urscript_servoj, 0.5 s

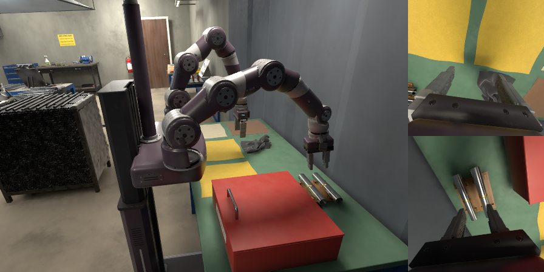R joints -9 53 9 69 -2 39 -69, 597 -106 136, 15 0 -99, -97 19 -14, 48. L joints 11 19 23 116 0 22 -11, 376 251 159, 0 0 -100, 0 100 0, 94. Torso joints 803. Base. Camera 57 -844 631, 11 91 -40, 99 -13 -4
servoj([-0.1598, 0.9303, 0.1612, 1.2117, -0.0307, 0.6894, -1.1984]) # right
rq_move(126) # right
servoj([0.1945, 0.3348, 0.3966, 2.0182, 0.0010, 0.3913, -0.1956]) # left
rq_move(0) # left
set_torso([0.803])
set_base([0.000, 0.000, 0.0000])

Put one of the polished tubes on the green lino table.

servoj([-0.1469, 1.1945, 0.0897, 0.9419, -0.0212, 0.7503, -1.3213]) # right
set_base([0.000, 0.000, 0.0002])
